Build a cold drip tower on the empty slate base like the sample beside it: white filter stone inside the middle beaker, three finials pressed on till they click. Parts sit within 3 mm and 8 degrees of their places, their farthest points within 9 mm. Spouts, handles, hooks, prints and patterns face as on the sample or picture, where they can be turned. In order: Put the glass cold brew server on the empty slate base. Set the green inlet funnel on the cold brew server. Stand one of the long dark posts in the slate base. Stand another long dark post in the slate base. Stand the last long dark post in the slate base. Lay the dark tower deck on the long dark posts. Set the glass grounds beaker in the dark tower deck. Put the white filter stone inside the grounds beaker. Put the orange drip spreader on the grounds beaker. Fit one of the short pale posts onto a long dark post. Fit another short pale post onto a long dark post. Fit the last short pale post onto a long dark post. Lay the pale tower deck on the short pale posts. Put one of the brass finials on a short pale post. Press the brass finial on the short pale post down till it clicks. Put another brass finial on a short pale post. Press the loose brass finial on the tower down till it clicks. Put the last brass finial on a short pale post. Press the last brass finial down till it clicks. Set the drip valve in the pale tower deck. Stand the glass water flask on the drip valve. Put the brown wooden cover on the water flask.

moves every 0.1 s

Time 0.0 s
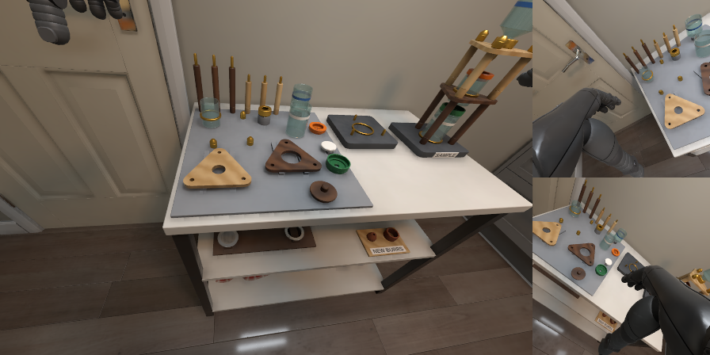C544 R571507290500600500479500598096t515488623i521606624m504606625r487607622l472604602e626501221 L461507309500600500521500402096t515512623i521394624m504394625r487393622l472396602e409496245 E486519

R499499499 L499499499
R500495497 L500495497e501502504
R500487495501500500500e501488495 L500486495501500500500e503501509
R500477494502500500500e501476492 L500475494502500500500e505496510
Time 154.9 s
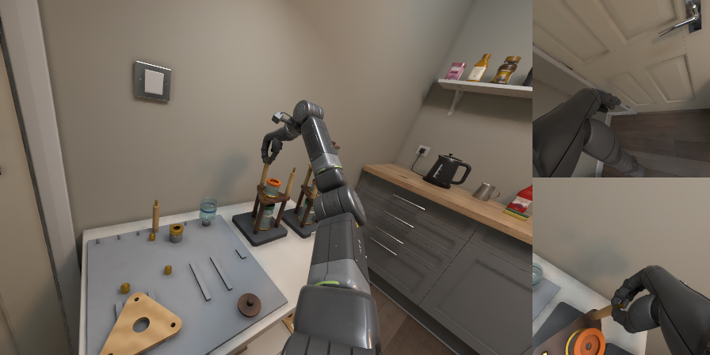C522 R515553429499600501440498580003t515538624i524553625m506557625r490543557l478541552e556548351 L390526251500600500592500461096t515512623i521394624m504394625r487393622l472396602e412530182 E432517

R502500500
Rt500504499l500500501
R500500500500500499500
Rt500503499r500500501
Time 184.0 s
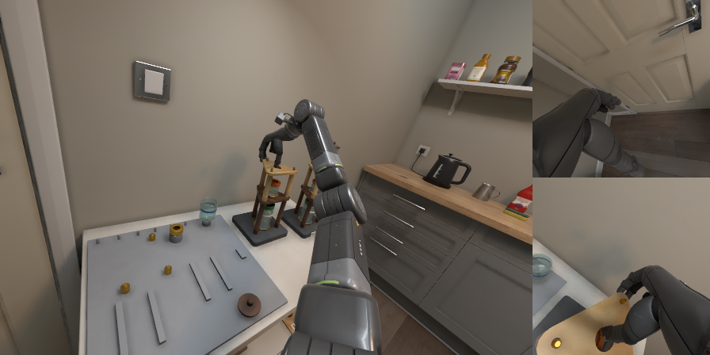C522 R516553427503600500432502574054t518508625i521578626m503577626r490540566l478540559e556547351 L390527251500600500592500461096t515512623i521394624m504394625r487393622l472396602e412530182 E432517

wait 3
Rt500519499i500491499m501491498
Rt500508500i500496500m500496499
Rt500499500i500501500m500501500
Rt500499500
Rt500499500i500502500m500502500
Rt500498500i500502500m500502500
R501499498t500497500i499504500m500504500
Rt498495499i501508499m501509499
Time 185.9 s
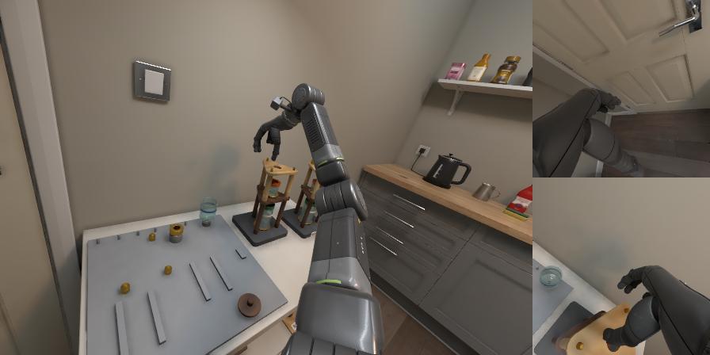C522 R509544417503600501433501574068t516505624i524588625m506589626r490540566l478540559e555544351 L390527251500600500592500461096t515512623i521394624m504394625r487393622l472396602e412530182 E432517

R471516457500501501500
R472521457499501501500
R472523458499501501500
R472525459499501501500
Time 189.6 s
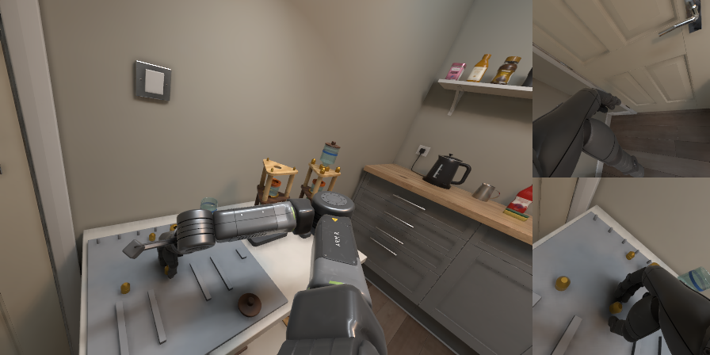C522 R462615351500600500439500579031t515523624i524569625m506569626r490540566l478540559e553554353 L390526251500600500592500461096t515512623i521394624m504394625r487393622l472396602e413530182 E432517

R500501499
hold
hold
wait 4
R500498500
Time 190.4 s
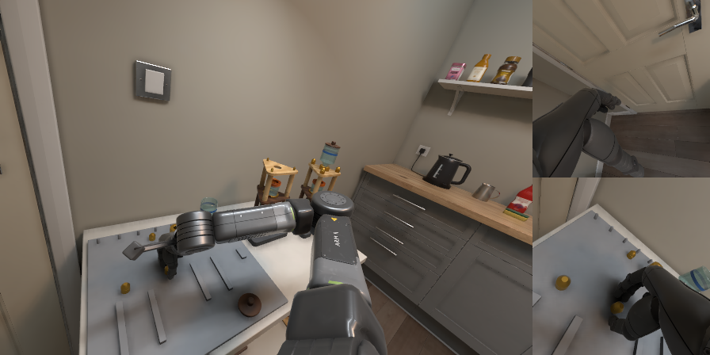C522 R462616351500600500439500579030t515524624i524569625m506570625r490540566l478540559e553554353 L390526251500600500592500461096t515512623i521394624m504394625r487393622l472396602e413530182 E432517

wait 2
R501499499
Rt500504500i500496500m500496500
Rt500505500i500495500m500495500
Ri500495500m500495500
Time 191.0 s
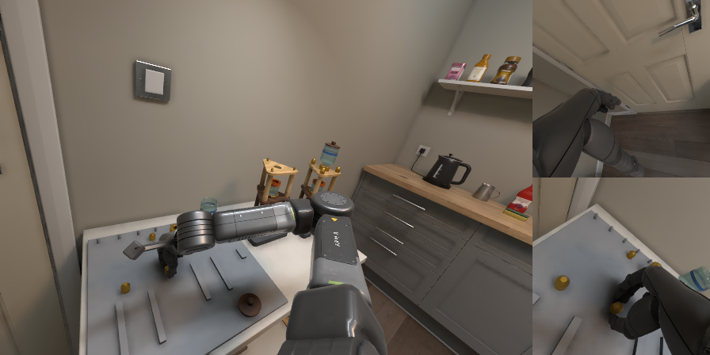C522 R462616351500600500439500579024t515527624i524566626m506566625r490540566l478540559e553554353 L390526251500600500592500461096t515512623i521394624m504394625r487393622l472396602e413530182 E432517

Rt500504500i500495500m500495500
Rt500504500i500495500m500495500
Ri500494500m500495500
Rt500504500i500494500m500495500
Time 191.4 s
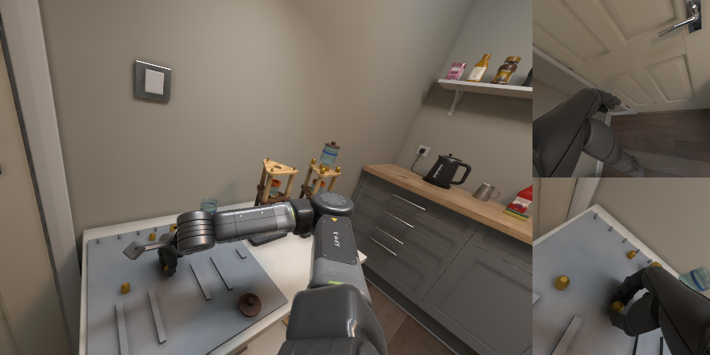C522 R462616351500600500439500579014t515532624i524560626m506560625r490540566l478540559e553554353 L390526251500600500592500461096t515512623i521394624m504394625r487393622l472396602e413530182 E432517

Rt500499500i500499500m500495500
Rt500501500i500498500m500499500
Rt500506499i499496499m500499499r500500499
Rt501510497i499495498m500498498r500500497l501500498
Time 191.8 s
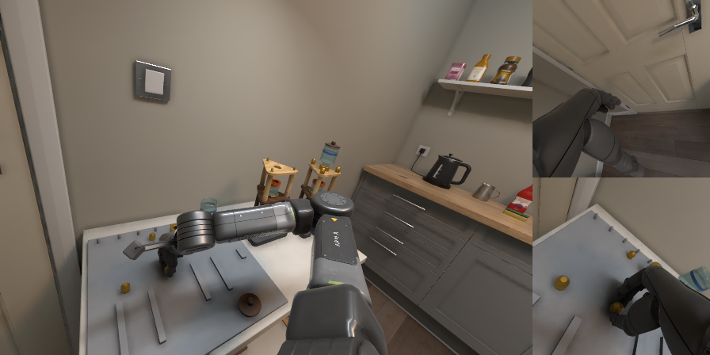C522 R462616351500600500439500580012t515531625i524558626m507558626r490540566l478540559e553554353 L390526251500600500592500461096t515512623i521394624m504394625r487393622l472396602e412530182 E432517

hold
R501496499t501509497i499495498m499495498r500500497l501500497
R501487499t501508498r500500497
R502477501r500500497l500500498
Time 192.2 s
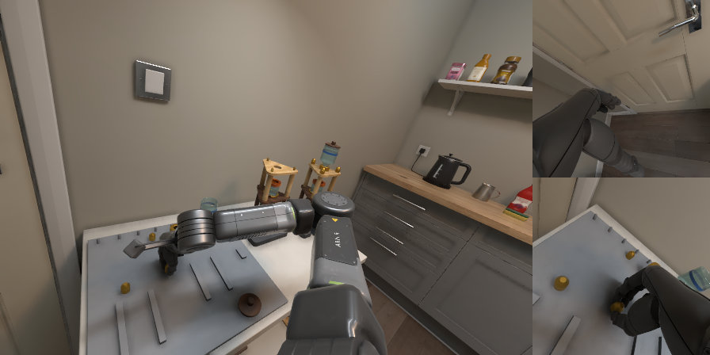C522 R462614351500600500439500580010t515533624i524558625m506558625r490540562l479540556e553554353 L390526251500600500592500461096t515512623i521394624m504394625r487393622l472396602e413530182 E432517

R507466505t501509498i499494499r500500497l500500498
R512457509m500497499r500500497l500501498
R518454514t502510498i499494498l500501498
R523454519t502511497i499493497m500496498r500501498l500501498
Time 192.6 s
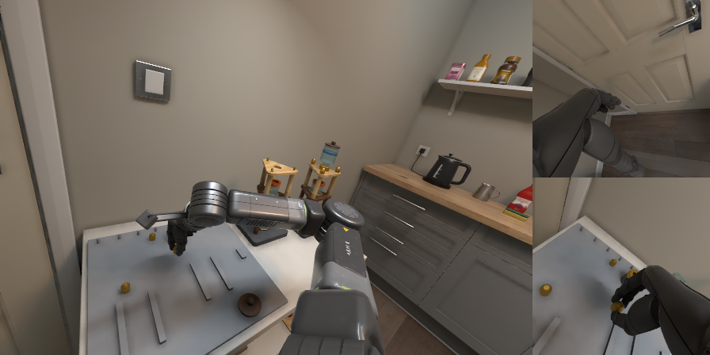C522 R467598355499600500439499580009t514533624i524557626m506558625r490540559l479540553e559560351 L390526251500600500592500461096t515512623i521394624m504394625r487393622l472396602e413530182 E432517

R526456522m500495498l500501498e514515495
R527457523r500501498e511512495
R529459524r500501499l500501499
R529460525
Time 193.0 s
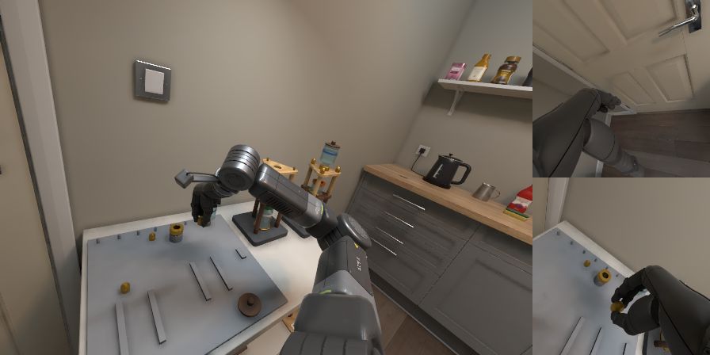C522 R478581365500600500439500579009t514533624i525557625m506557625r490541557l478542551e564566348 L390526251500600500592500461096t515512623i521394624m504394625r487393622l472396602e412530182 E432517

R530462526r499501499
R531463527
R532463528
R532464528
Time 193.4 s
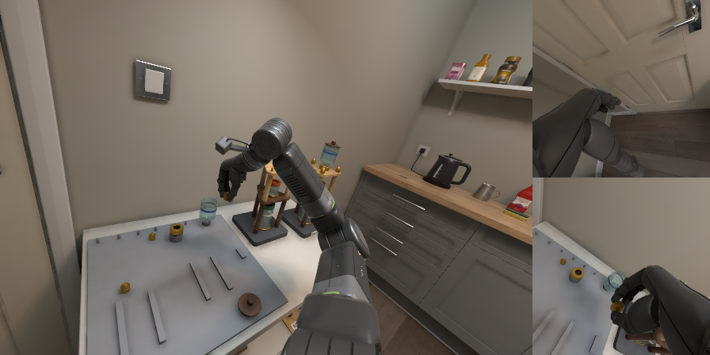C522 R491565377499600500439500579009t514533624i525557625m506557625r490542556l478542551e565568348 L390526251500600500592500461096t515512623i521394624m504394625r487393622l472396602e412530182 E432517

R533466528
R534467528
R534468529
R535469530
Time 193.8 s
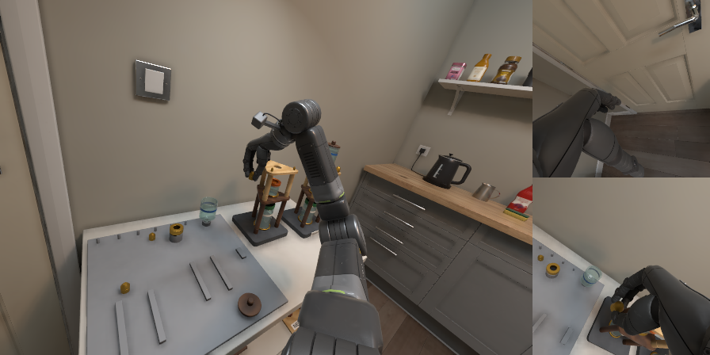C522 R505552389499600500439500579009t514533624i525557625m506557625r490542556l478542551e563564349 L390526251500600500592500461096t515512623i521394624m504394625r487393622l472396602e412530182 E432517

R535471530t503511497i498493498r500501500
R536472531
R537474531
R538477532
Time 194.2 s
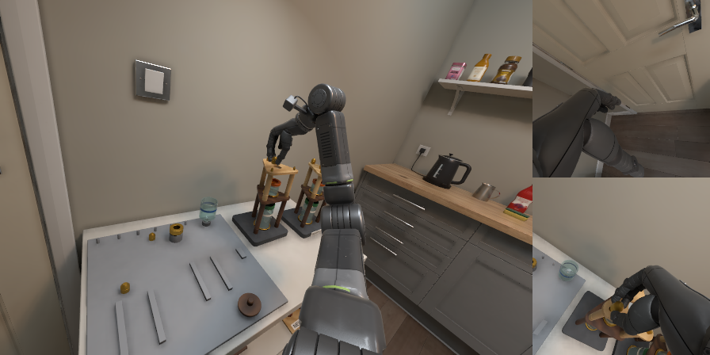C522 R520541403499600499439500579009t515533624i525557626m506557625r490543556l478542551e561556350 L390526251500600500592500461096t515512623i521394624m504394625r487393622l472396602e412530182 E432517

R539482534
R538490533
R532505528
R524515521
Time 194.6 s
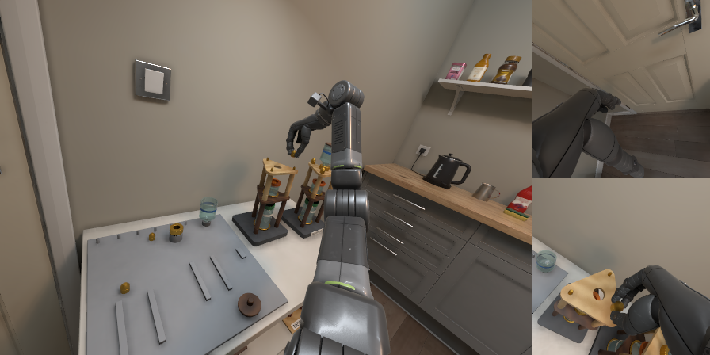C522 R535538416499600499439500579009t515533624i525557626m506557625r490543556l478542551e559547350 L390526251500600500592500461096t515512623i521394624m504394625r487393622l472396602e412530182 E432517

R513518511
R505514503
R501507499
hold
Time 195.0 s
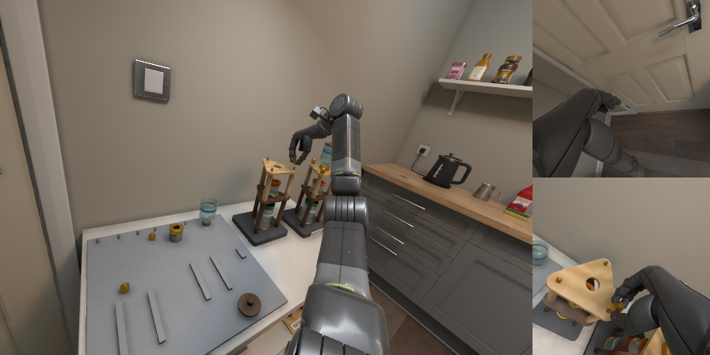C522 R538544419500600500439500579009t515533624i525557626m506557625r490543556l478542551e560551350 L390526251500600500592500461096t515512623i521394624m504394625r487393622l472396602e412530182 E432517

hold
hold
R501499498t503511497i498492497m500497499
R502501498500500502500
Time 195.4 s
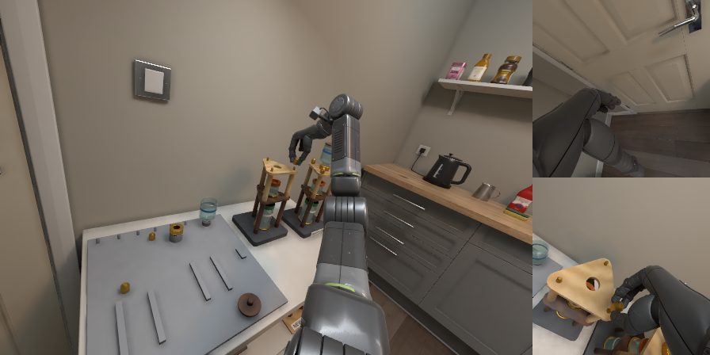C522 R538544419500600500439500580009t515533624i525557626m506557625r490543556l478542551e561552350 L390526251500600500592500461096t515512623i521394624m504394625r487393622l472396602e412530182 E432517

R502503497500500503500
R502503497500500503500
R501502498
R500502498
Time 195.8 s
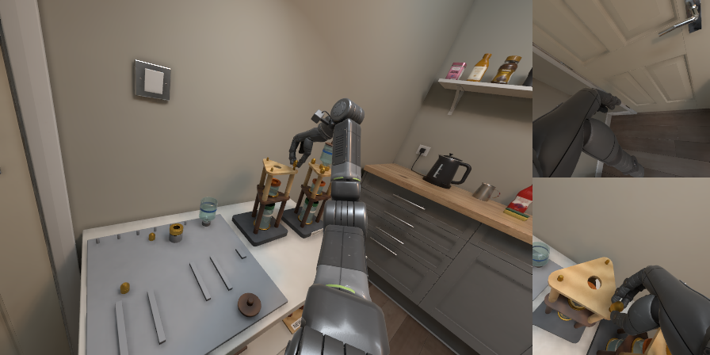C522 R539546419496600500439498580009t515533624i524557626m506557625r490543556l478542551e561554350 L390526251500600500592500461096t515512623i521394624m504394625r487393622l472396602e412530182 E432517

R500503498
R501504498
R501504499
R501504499
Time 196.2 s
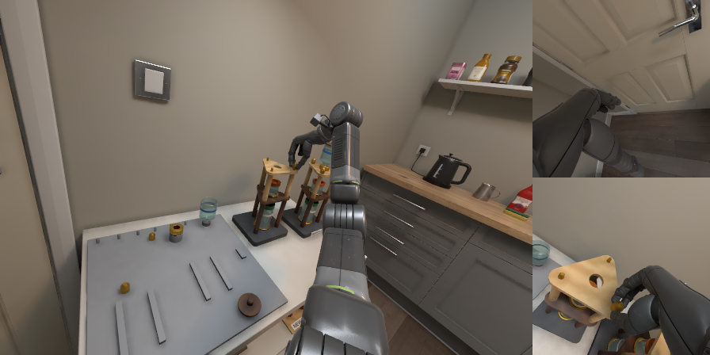C522 R539549419496600500439498580009t515533624i524557626m506557625r490543556l478542551e562557350 L390526251500600500592500461096t515512623i521394624m504394625r487393622l472396602e412530182 E432517

R500504498
R500504498
R501498498
R501498499
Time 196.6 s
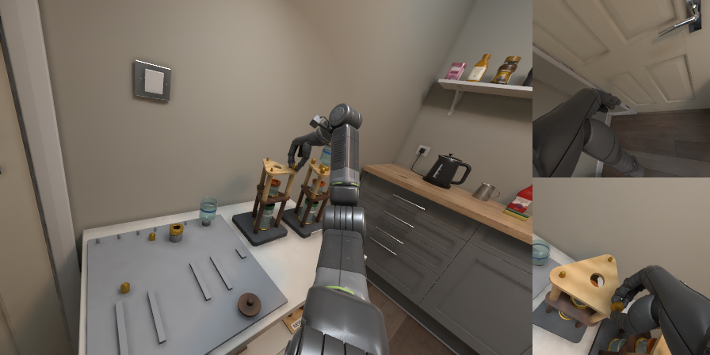C522 R539549419496600500439498580009t515533624i524557626m506557625r490543556l478542551e562558350 L390526251500600500592500461096t515512623i521394624m504394625r487393622l472396602e412530182 E432517

hold
hold
hold
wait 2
Rt501505499i499496499m500499500
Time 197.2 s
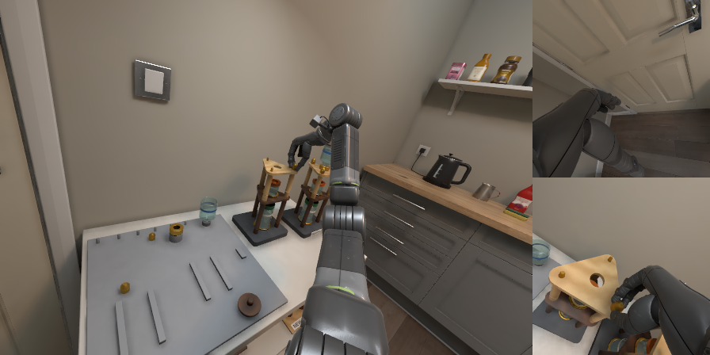C522 R539549419496600500439498580009t515533624i524557626m506557625r490543556l478542551e562558350 L390526251500600500592500461096t515512623i521394624m504394625r487393622l472396602e412530182 E432517

Rt500499500i500501500m500501500
hold
Rt500498500i500502500m500502500
Rt500498500i500502500m500502500
Rt500497500i500503500m500504500
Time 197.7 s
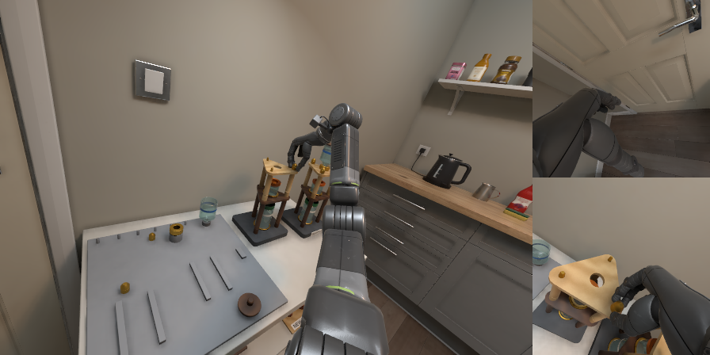C522 R539549419496600500439498580014t515531625i525560626m506559625r490543556l478542551e562558350 L390526251500600500592500461096t515512623i521394624m504394625r487393622l472396602e412530182 E432517

Rt500495500i499508500m500508500r500499504l500500502
Rt500497500l501498505
Rm500504500r500497504l500499503
Rr500499505l501498505
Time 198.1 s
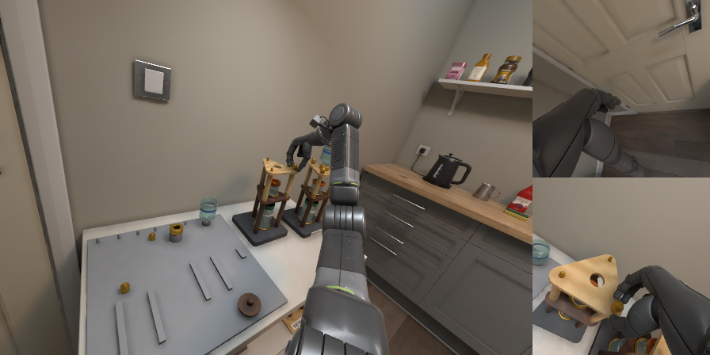C522 R539549419496600500439498580025t515527625i524567626m506567625r490541560l478541555e562558350 L390526251500600500592500461096t515512623i521394624m504394625r487393622l472396602e412530182 E432517

Rr500499505
Ri500499499r500501503
R501494499r500500502l500500502
R501489499
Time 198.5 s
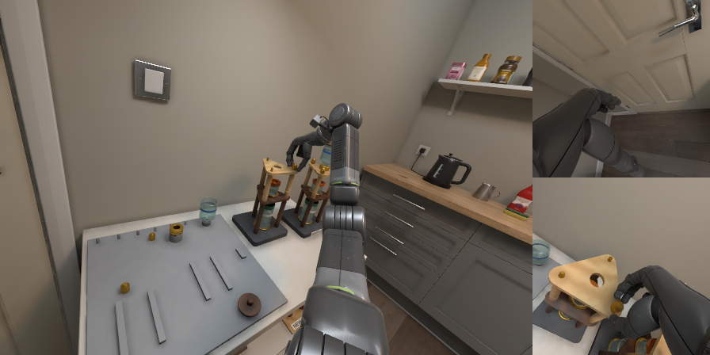C522 R539549419496600500439498580025t515527625i524566625m506567625r490540565l479539559e562557350 L390526251500600500592500461096t515512623i521394624m504394625r487393622l472396602e412530182 E432517

R503484497500500499500
R507484494500500498500
R509487492500500498500
R510493493500500498500
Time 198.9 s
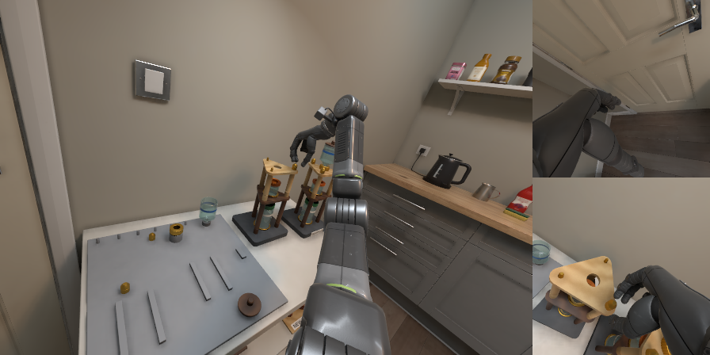C522 R541543418498600500439499580025t515527625i524566625m506567625r490540566l478539560e561552350 L390526251500600500592500461096t515512623i521394624m504394625r487393622l472396602e412530182 E432517

R508497495
hold
hold
hold
R500499498
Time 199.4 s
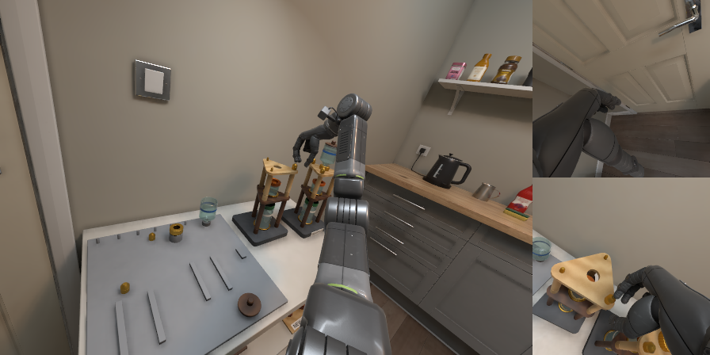C522 R543543417500600500439500580025t515527625i524566625m506567625r490540566l478539560e561553350 L390526251500600500592500461096t515512623i521394624m504394625r487393622l472396602e412530182 E432517

R501501498
R502503499
R501504499
R501504499
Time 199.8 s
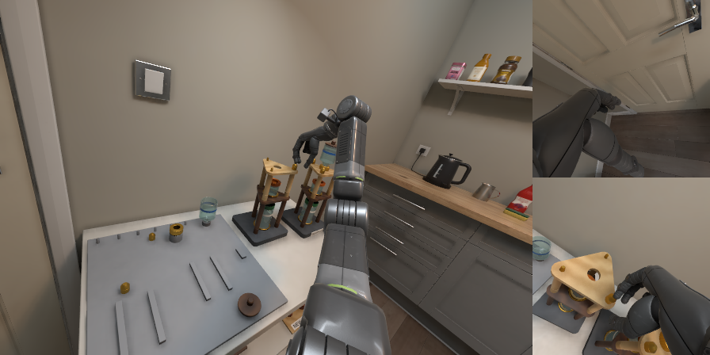C522 R543544417499600500439499580025t515527625i524566625m506567625r490540566l478539560e561554350 L390526251500600500592500461096t515512623i521394624m504394625r487393622l472396602e412530182 E432517

R501506499i500501501
R501508500500500499500
R501511500
R501513501i500504501
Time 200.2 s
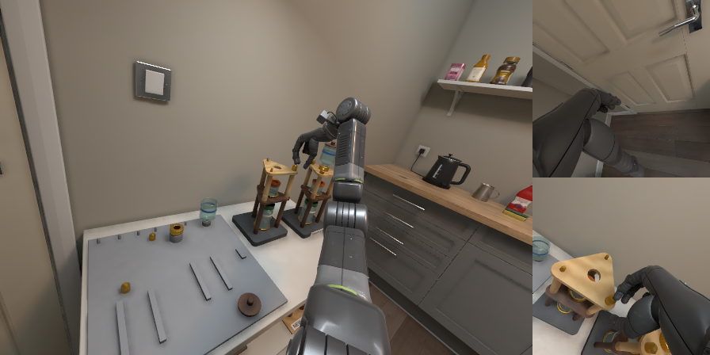C522 R543545417499600502439498579023t515527625i523563624m506567625r490540566l478539560e562555351 L390526251500600500592500461096t515512623i521394624m504394625r487393622l472396602e412530183 E432517

R501515501i501505502
R502517501i501507502
R502519501
R502521501i502509503
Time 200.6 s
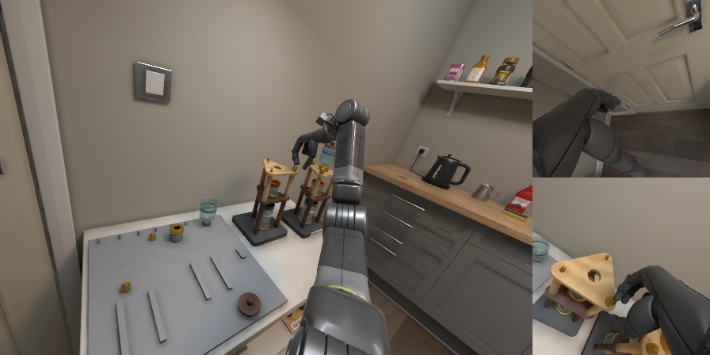C522 R542545418498600503439496579023t515527625i523562623m506567625r490540566l478539560e562557351 L390527251500600500592500461096t515512623i521394624m504394625r487393622l472396602e412530184 E432517

R502523501i502510504
R503525502496500498500i502512504
R501501502500500500500i502513505
Ri503514505
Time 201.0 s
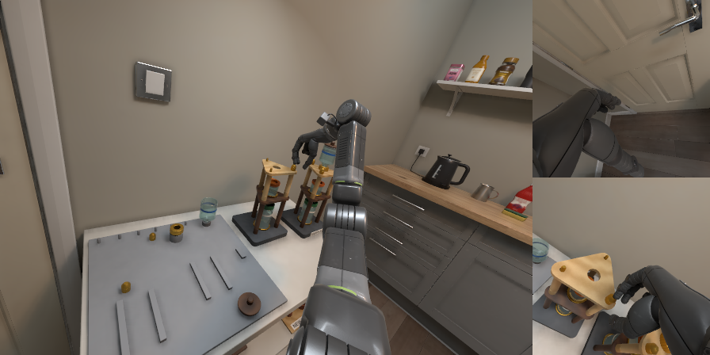C522 R542544418497600505439495579027t515527625i524571627m506567625r490540566l478539560e562557351 L390527251500600500592500461096t515512623i521394624m504394625r487393622l472396602e412530183 E432517

Ri502511503 L501499502
R500500498499500499500i500497499
Ri499493498
Ri498492498
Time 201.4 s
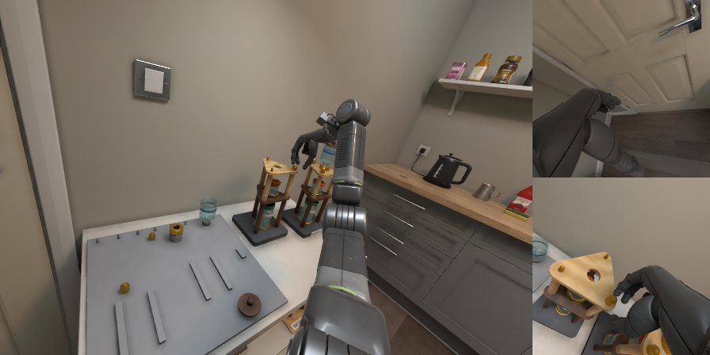C522 R542545417498600504439496579027t515527625i525571627m506567625r490540566l478539560e562557350 L390526250500600500592500461096t515512623i521394624m504394625r487393622l472396602e412530182 E432517

Ri499494498
Ri499495498
hold
Ri499497499
hold
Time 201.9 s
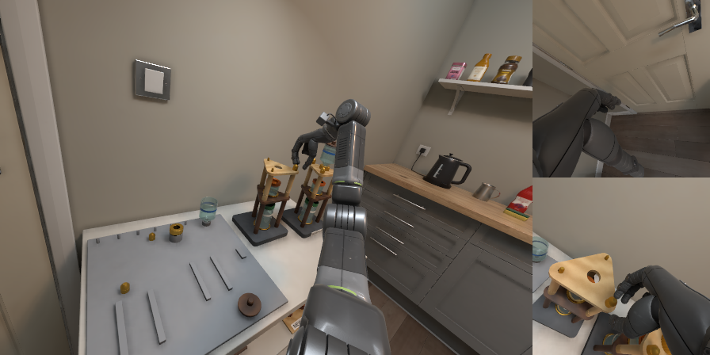C522 R542546417498600503439496579025t515527625i524566625m506567625r490540566l478539560e562557350 L390526251500600500592500461096t515512623i521394624m504394625r487393622l472396602e412530182 E432517

R501494498t500498500i500501500m500503500
R500485499i500502500
R493477496500498500500
R480474490500496500500i500502501
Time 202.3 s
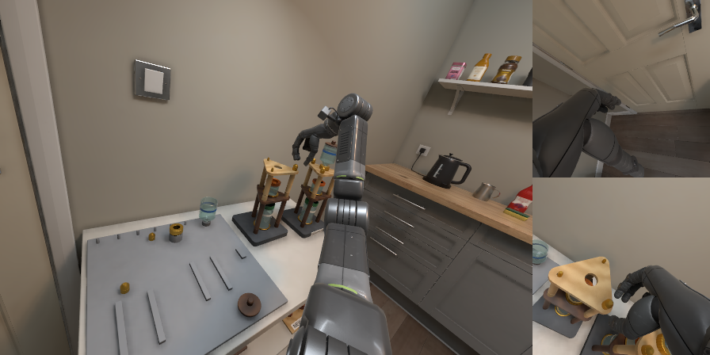C522 R541541417498600503439496579029t515525625i523568625m506569625r490540566l478539560e561552350 L390526251500600500592500461096t515512623i521394624m504394625r487393622l472396602e412530182 E432517

R466481485500495500500
R456495481500495500500 L500499499
R452508480500494500500
R452516480500494500500
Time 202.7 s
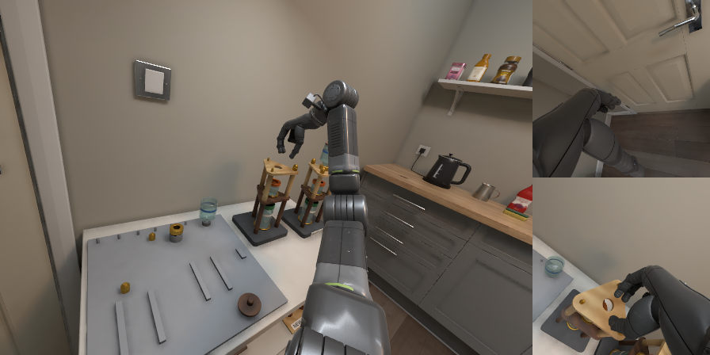C522 R525538410499600503433497574030t515525625i523569626m506570625r490540566l478539560e560551350 L390526251500600500592500461096t515512623i521394624m504394625r487393622l472396602e412530182 E432517

R452520480499494500500
R453523480499494500500
R454524480499494501500
R455526480499494501500
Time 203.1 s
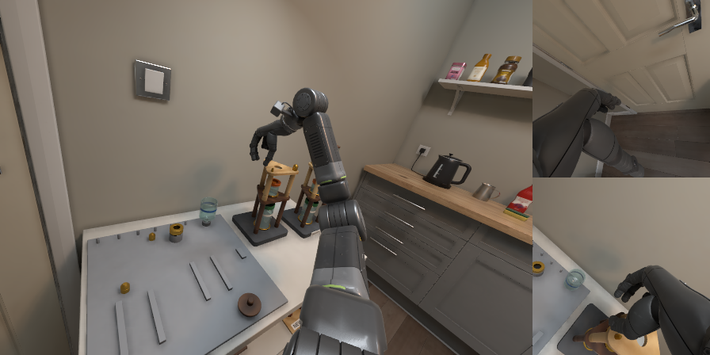C522 R505547403499600502427498568030t515525625i523569626m506570625r490540566l478539560e560556350 L390526251500600500592500461096t515512623i521394624m504394625r487393622l472396602e412530182 E432517

R455527481500494501500
R456528481500494500500
R456529481499494500500
R457530481499494501500
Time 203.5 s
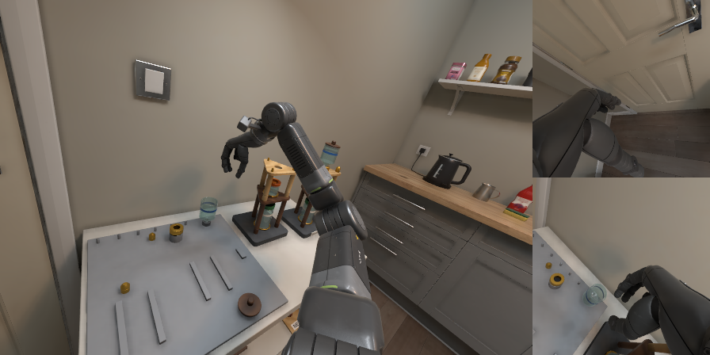C522 R486559395500600502421499561030t515525625i523569626m506570625r490540566l478539560e560558350 L390526251500600500592500461096t515512623i521394624m504394625r487393622l472396602e412530182 E432517

R458531482500494501500
R458532482500494500500
R458532482500494500500
R459532483500494501500
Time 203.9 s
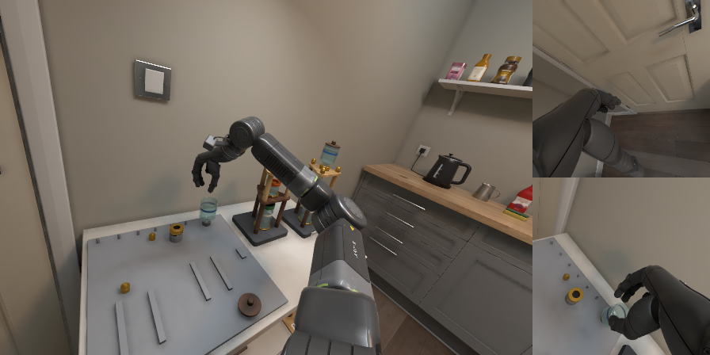C522 R468573388500600501416500554030t515525625i523569626m506570625r490540566l478539560e557554351 L390526251500600500592500461096t515512623i521394624m504394625r487393622l472396602e412530182 E432517

R460534483500494501500
R461535484500494501500e481488505
R462537484500494500500
R464538485500494500500
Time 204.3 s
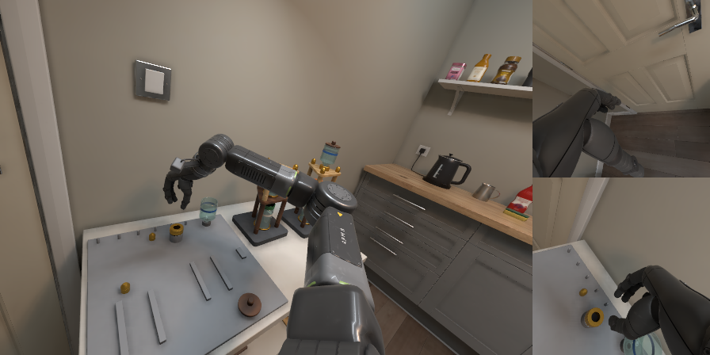C522 R452588382501600501412500547030t515525625i523569626m506570625r490540566l478539560e549548353 L390526251500600500592500461096t515512623i521394624m504394625r487393622l472396602e412530182 E432517

R468537486500494501500
R473536488500495501500
R481531491500496501500
R490523495500497501500
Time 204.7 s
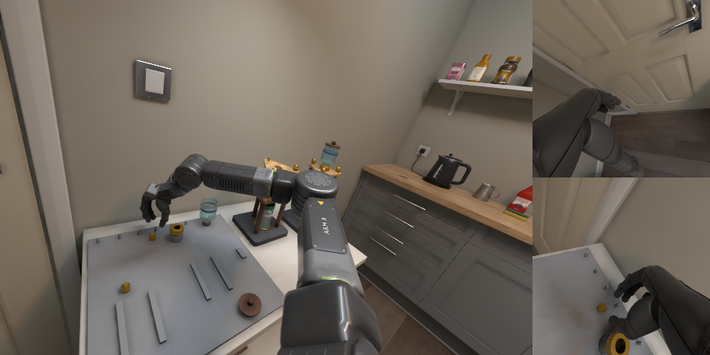C522 R440603377501600500408501540030t515525625i523569626m506570625r490540566l478539560e539544354 L390526251500600500592500461096t515512623i521394624m504394625r487393622l472396602e413530182 E432517

R496513498
hold
hold
hold
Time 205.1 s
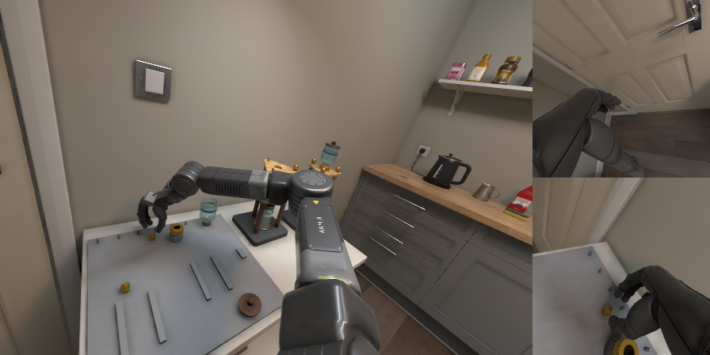C522 R439607377500600500408500539030t515525625i523569626m506570625r490540566l478539560e538545354 L390526251500600500592500461096t515512623i521394624m504394625r487393622l472396602e413530182 E432517

R501504499
R500510499
R500515499
R500516499
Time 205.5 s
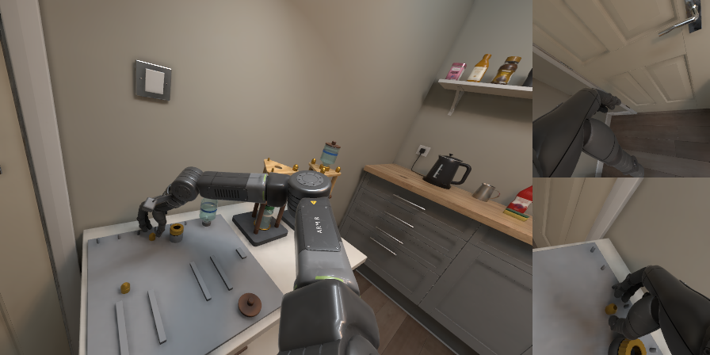C522 R439612377500600500408500539030t515525625i523569626m506570625r490540566l478539560e537545354 L390526251500600500592500461096t515512623i521394624m504394625r487393622l472396602e413530182 E432517

R500513499
R500509498
hold
R501500499
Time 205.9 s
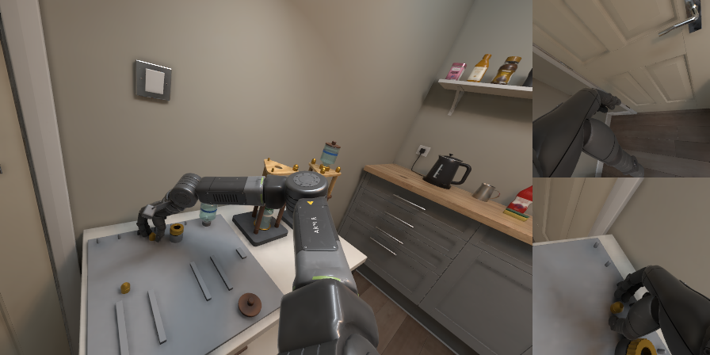C522 R439616377500600500408500539030t515525625i523569626m506570625r490540566l478539560e536546355 L390526251500600500592500461096t515512623i521394624m504394625r487393622l472396602e413530182 E432517

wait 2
Rt500504500i500496500m500497500
Rt500506500i500494500m500495500
Rt500506500i500494500m500495500
Rt500505500i500493500m500495500
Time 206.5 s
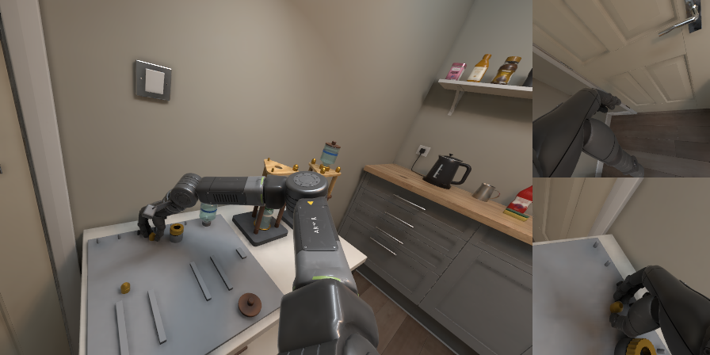C522 R439616377500600500408500539020t515530625i523564626m506565625r490540566l478539560e536546355 L390526251500600500592500461096t515512623i521394624m504394625r487393622l472396602e413530182 E432517

Rt500505500i500493500m500495500
Rt500505500i500493500m500495500
Rt500500499i500498499m500495500
Rm500495500
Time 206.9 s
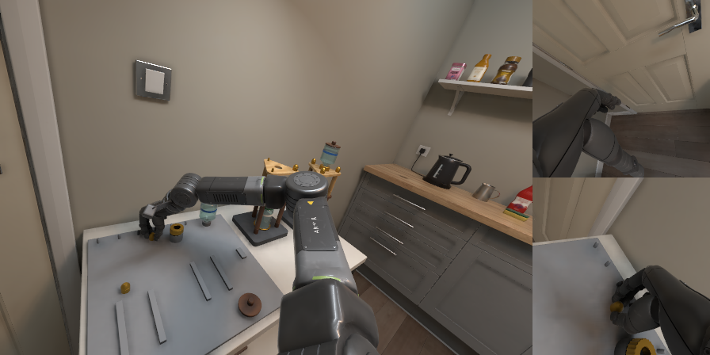C522 R439616377500600500408500539012t514532625i524559627m506559626r490540566l478539560e536546355 L390526251500600500592500461096t515512623i521394624m504394625r487393622l472396602e413530182 E432517

Rt501500499m500495500
Rt501502500i500498500m500499500
Rt501507499i500496499m500499499l501500499
Rt500510498i499495499m500499498r500500497l501500497
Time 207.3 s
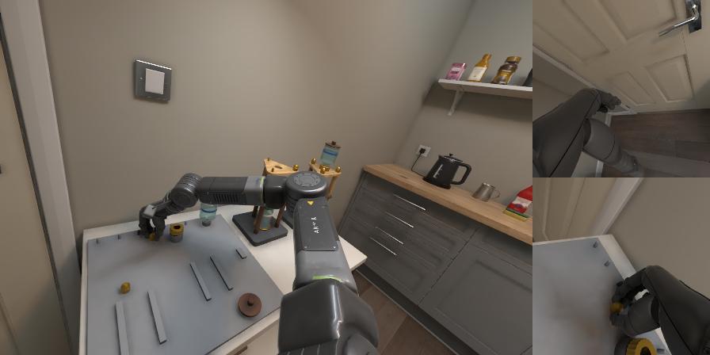C522 R439616377500600500408500539011t515531625i524558626m506557626r490540566l479539559e536546355 L390526251500600500592500461096t515512623i521394624m504394625r487393622l472396602e413530182 E432517

R501497499m500498498
R501489499i499495499m500496499r500500497
R503479500500502500500i499494498m500496499r500500497l500500498
R510467505500504500500l500500498
